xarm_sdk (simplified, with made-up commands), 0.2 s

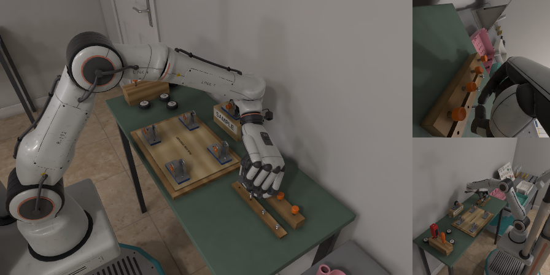R 549 -225 37, -49 -10 -87, 5 -99 8, 0, tips 24 51 155, 26 76 157, 9 63 89, -14 60 80, -31 59 72. Base. Camera 185 -621 665, 39 68 -62, 85 -52 -3
arm.set_servo_cartesian([549.1, -225.4, 36.7, 174.4, 29.3, 0.4])
arm.set_gripper_position(0)
arm.move_thumb(24.1, 51.4, 154.7)
arm.move_index(26.3, 76.2, 157.0)
arm.move_middle(9.4, 63.1, 89.4)
arm.move_ring(-14.2, 59.9, 80.1)
arm.move_little(-30.9, 59.0, 72.5)
base.move(0.0, 0.0, 0.0)

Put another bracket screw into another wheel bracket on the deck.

arm.set_servo_cartesian([549.1, -225.0, 42.2, 174.4, 29.3, 0.6])
arm.move_thumb(24.9, 58.1, 151.6)
arm.move_index(27.4, 69.9, 153.6)
arm.move_middle(9.4, 63.6, 89.2)
arm.move_ring(-14.4, 60.0, 80.0)
arm.move_little(-30.3, 59.0, 72.3)
base.move(-0.1, 0.0, 0.0)
